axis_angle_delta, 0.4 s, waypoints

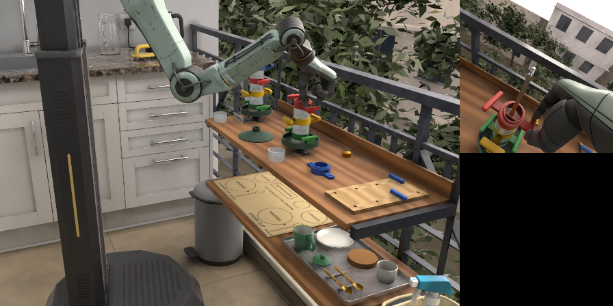R 626 -132 187, -3 17 -98, 97 22 1, 12, tips 20 34 148, 20 78 149, 8 52 90, -14 49 80. Base. Camera 78 -1511 570, 19 91 -36, 98 -20 1

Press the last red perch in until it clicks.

position: 0.0 0.1 1.4; rotation: -0.24 0.97 -0.10 0.8; gripper: 4.8; thumb: -0.2 -2.2 0.1; index: -0.3 2.9 0.0; middle: -0.1 0.0 -0.1; ring: 0.0 0.0 0.0
base: 0.0 0.0 0.0
